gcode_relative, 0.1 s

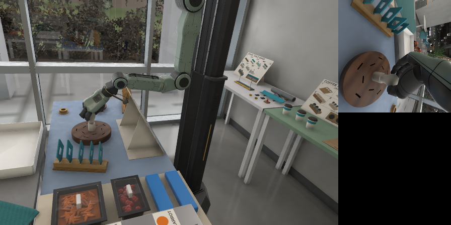R 532 -133 891, 7 -60 -80, 93 33 -16, 34, tips 19 27 148, 31 81 150, 8 79 149, -14 52 67. Base. Camera 815 974 1486, -52 -73 -44, -84 53 11

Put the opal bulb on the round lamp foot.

G91 G1 X0.4 Y0.1 Z0.8 A0.1 B0.2 C-5.8 S19.6
